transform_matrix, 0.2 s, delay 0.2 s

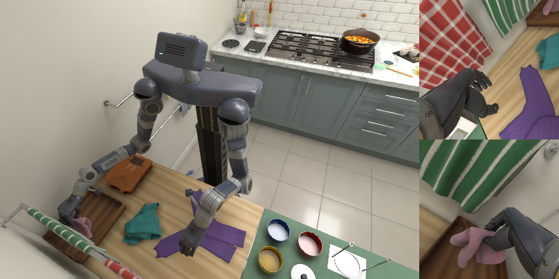R 642 -364 933, 43 0 -90, 90 0 43, 4, tips 11 34 124, 24 51 126, 4 55 127, -13 49 123, -28 49 110. L 487 200 1003, 1 0 -100, -95 32 -1, 47, tips 15 -16 124, 21 -78 125, 4 -78 125, -13 -78 122, -28 -80 109. Base. Camera 662 423 1899, -58 -33 -75, -44 90 -6
right matrix: 0.000 0.905 0.425 0.642 1.000 -0.001 0.002 -0.364 0.002 0.425 -0.905 0.933; gripper: 0.004; thumb: 0.011 0.034 0.124; index: 0.024 0.051 0.126; middle: 0.004 0.055 0.127; ring: -0.013 0.049 0.123; little: -0.028 0.049 0.110
left matrix: -0.324 -0.946 0.006 0.487 -0.946 0.324 -0.001 0.200 -0.001 -0.006 -1.000 1.003; gripper: 0.047; thumb: 0.015 -0.016 0.124; index: 0.021 -0.078 0.125; middle: 0.004 -0.078 0.125; ring: -0.013 -0.078 0.122; little: -0.028 -0.080 0.109
base: 0.000 0.000 0.000

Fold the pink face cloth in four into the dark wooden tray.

right matrix: 0.000 0.905 0.425 0.672 1.000 -0.001 0.002 -0.364 0.002 0.425 -0.905 0.905; gripper: 0.000; thumb: 0.018 0.058 0.115; index: 0.020 0.038 0.120; middle: 0.005 0.044 0.122; ring: -0.013 0.047 0.122
left matrix: -0.324 -0.946 0.005 0.487 -0.946 0.324 -0.002 0.200 0.000 -0.005 -1.000 1.003; middle: 0.004 -0.077 0.125
